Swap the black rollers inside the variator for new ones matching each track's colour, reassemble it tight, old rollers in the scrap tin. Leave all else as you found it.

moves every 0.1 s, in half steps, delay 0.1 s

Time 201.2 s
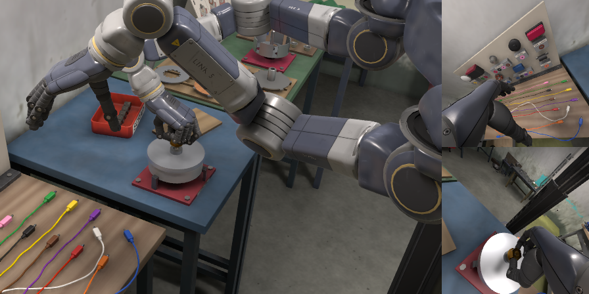C535 R488671493500600500598500478010t518529607i518563608m506545563r490543556l478542551e526601527 L452613422500600500600500492096t515512623i521394624m504394625r487393622l472396602e531615431

hold
hold
hold
R506500497t500511494i503486492
R507504496t501518490i504480488
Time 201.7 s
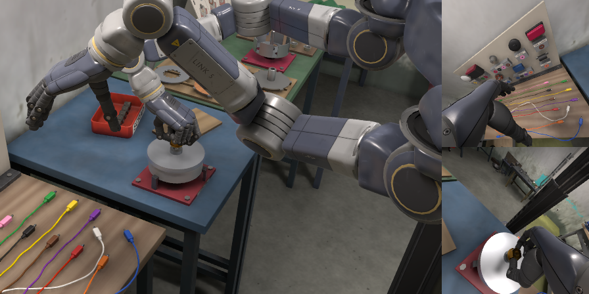C535 R488672493500600500597500478010t518529607i518563608m506545563r490543556l478542551e526601528 L452613422500600500600500492096t515512623i521394624m504394625r487393622l472396602e531615431

R506508494t501519490i504479487
R504510496t501520489i504478486
R503508497t502520489i503478487
R504508498500506500500
R503508497500540500500
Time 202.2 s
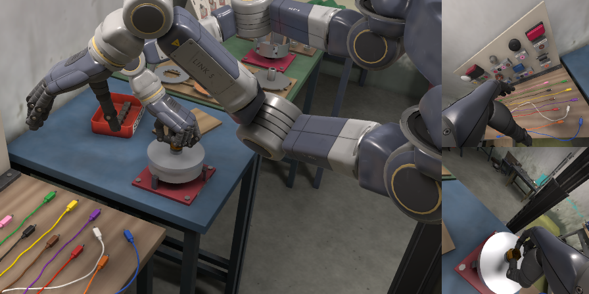C535 R489673492500600500597500477010t518529607i519562608m506545563r490543556l478542551e526602528 L452613422500600500600500492096t515512623i521394624m504394625r487393622l472396602e531615431

R501508499500578500500i503480488e535518536
R503508500500600500500e555518552
R503508500500606500500e571522559
R504508501500610500500e584524560
R504508501500610500500e592518557
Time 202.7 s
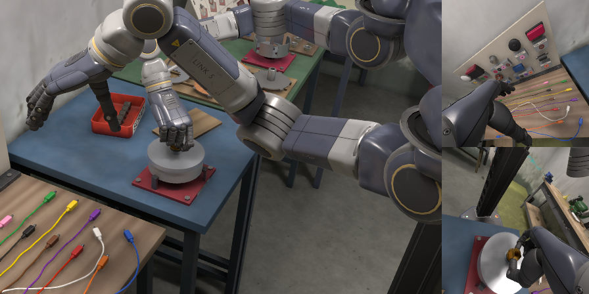C535 R488673493499600500553501415010t518529607i518562608m506545563r490543556l478542551e538605538 L452613422500600500600500492096t515512623i521394624m504394625r487393622l472396602e531615431

R504506501499610499500e595516548
R504506501499610499500e593504541
R506506503500606500500
R506506503501600499500e560462527
R507506501500582500500e526436516
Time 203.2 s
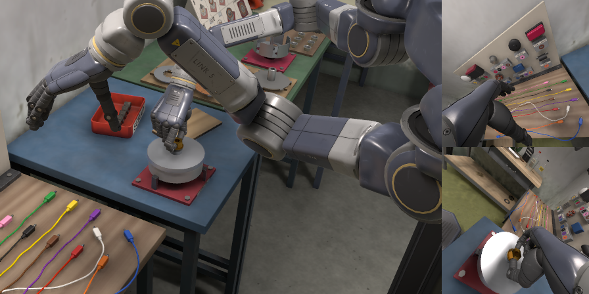C535 R488673493500600500456500410010t518529607i518562608m506545563r490543556l478542551e562606551 L452613422500600500600500492096t515512623i521394624m504394625r487393622l472396602e530615431

R507506501500564500500
R507506498500554500500
R507506498500550497500e497474500 Le500500500
R508506497500552497500e517540502
R510506495499558499500e528586499
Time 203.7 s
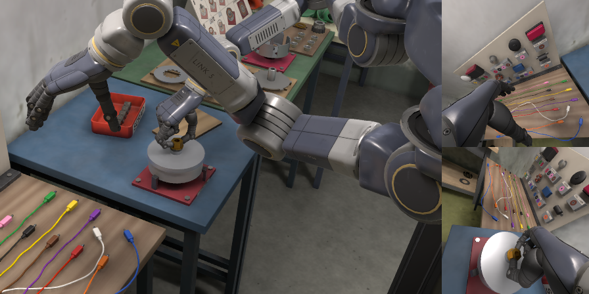C535 R488673494500600500415500448010t518529607i518562608m506545563r490543556l478542551e565591554 L452613422500600500600500492096t515512623i521394624m504394625r487393622l472396602e530615431

R508506497500562500500e524600492
R508506497501566499500
R507506496501582499500
R507506496501596499500t501515493i503484492e456590459
R507506496500588500500t500505498i501494498e446570455
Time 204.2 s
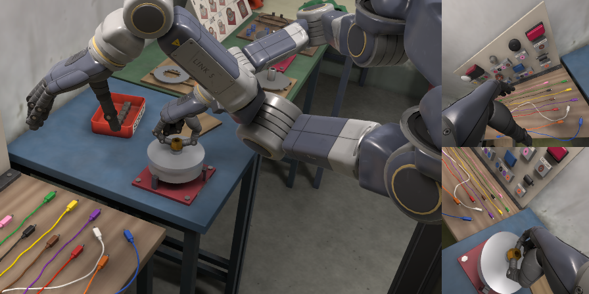C535 R488673494500600500401500512010t518529607i518563608m506545563r490543556l478542551e569615551 L452613422500600500600500492096t515512623i521394624m504394625r487393622l472396602e530615431

R506506494500568500500t500499500i499501500e449548460
R503504494499538499500t500497500i497502500
Rt500496500i499503500
R504502498501502499500t500495500i499504500
Rt500495500i499508500m500499505r500498504l501498502
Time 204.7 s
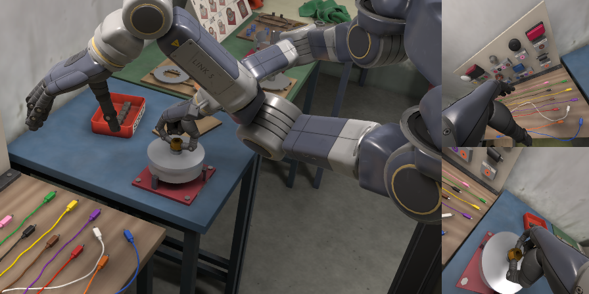C535 R488674494500600499414500551014t517526607i518565608m506545563r490543556l478542551e560626543 L452613422500600500600500492096t515512623i521394624m504394625r487393622l472396602e530615431

Rt500498500i498508500m500498507r500499504l500499502
R501500499500494500500i498507500m500498508r500498507l500498505
R499498499500456500500i500501500m500500506
R499498499500418500500i500498500m500501504r500500504e555442544
R501498499500404500500r500500502l500500502
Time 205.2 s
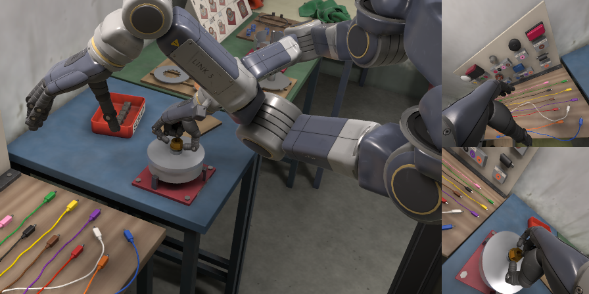C535 R488674494501600500405501531020t517523607i517573608m506543572r490540563l478539556e563624545 L451613422500600500600500492096t515512623i521394624m504394625r487393622l472396602e530615431

R504498498499404501500r500500502e531404537
R501496499499414501500m500500501l501500502
R499494499499430501500
R497496497499440501500r500500501
R497496500499444501500l500500501e489474500
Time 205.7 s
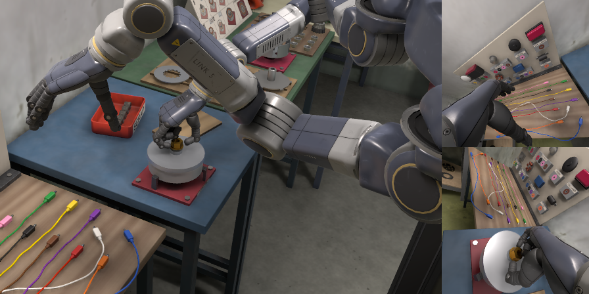C535 R489674494501600501411501455019t517523607i517571608m506544574r490541565l479539559e568600554 L452613422500600500600500492096t515512623i521394624m504394625r487393622l472396602e530615431

R499496501499442501500e500528497
R501496496499436501500
R503498494499430501500
R503500494500424500500
R501500496500408500500e434530473
